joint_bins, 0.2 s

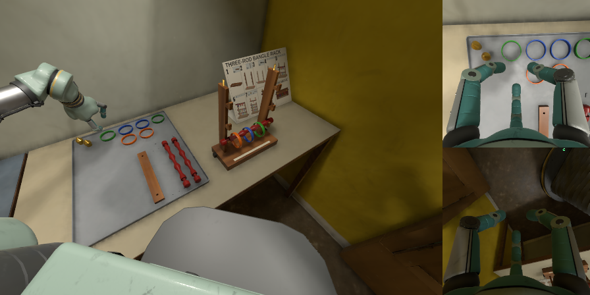R joints 99 106 -88 132 -127 123 85, 231 -480 142, 0 0 -100, 19 98 1, 42, tips 0 -29 147, 25 14 146, -25 14 146. L joints 109 79 -111 91 -134 84 -26, 497 619 142, 35 32 -88, 91 -34 24, 44, tips 0 30 146, 26 -15 147, -26 -15 146. Torso joints 299. Base. Head 12 48. Camera 100 14 552, 65 14 -74, 21 -98 0

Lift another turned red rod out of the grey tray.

127 127 126 124 128 125 127 74 128 128 128 128 128 128 128 128 128 128 125 128 127 127 129 129 79 128 128 128 128 128 128 128 128 128 128 122 138 120 128 128
